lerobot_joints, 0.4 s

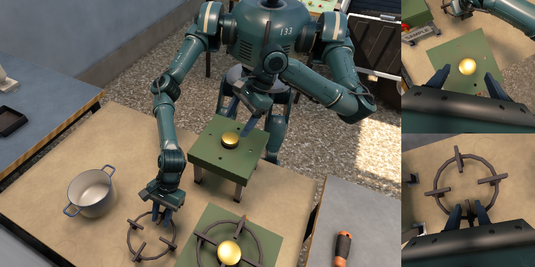R joints 68 19 -65 48 -135 66 43, 706 -221 44, 46 -10 -88, -23 -97 -1, 32. L joints 80 12 -59 100 -108 99 28, 456 -43 266, 25 -32 -91, -78 -63 0, 80. Torso joints 354. Base. Camera 990 -11 803, -65 -17 -74, -24 97 -2
{"right_j1.pos": 68.1, "right_j2.pos": 18.7, "right_j3.pos": -65.5, "right_j4.pos": 47.9, "right_j5.pos": -135.0, "right_j6.pos": 66.2, "right_j7.pos": 43.1, "right_grip.pos": 29, "left_j1.pos": 80.3, "left_j2.pos": 12.4, "left_j3.pos": -58.6, "left_j4.pos": 99.8, "left_j5.pos": -107.9, "left_j6.pos": 99.4, "left_j7.pos": 27.8, "left_grip.pos": 73, "t1.pos": 354.0, "forward.pos": 0.0, "left.pos": 0.0, "turn_left.pos": 0.0}

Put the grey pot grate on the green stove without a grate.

{"right_j1.pos": 68.2, "right_j2.pos": 18.6, "right_j3.pos": -65.6, "right_j4.pos": 47.7, "right_j5.pos": -135.1, "right_j6.pos": 66.5, "right_j7.pos": 43.3, "right_grip.pos": 0, "left_j1.pos": 80.2, "left_j2.pos": 12.4, "left_j3.pos": -58.7, "left_j4.pos": 99.8, "left_j5.pos": -107.9, "left_j6.pos": 99.4, "left_j7.pos": 27.8, "left_grip.pos": 73, "t1.pos": 354.0, "forward.pos": 0.1, "left.pos": 0.1, "turn_left.pos": 0.0}
